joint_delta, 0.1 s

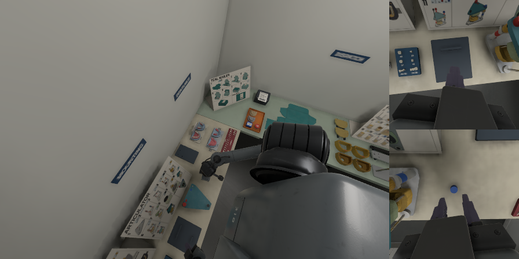R joints -25 31 -25 103 -32 -63 56, 184 -226 84, -1 0 -100, 18 -98 0, 36. L joints 4 45 -106 114 59 -52 34, 126 147 145, 40 -10 -91, -25 -97 0, 0. Torso joints 744. Base. Camera 188 -58 1019, 21 -43 -88, -90 -43 0

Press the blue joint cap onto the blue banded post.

R529502453436563543467500 L500500500500499500501501 B500500500
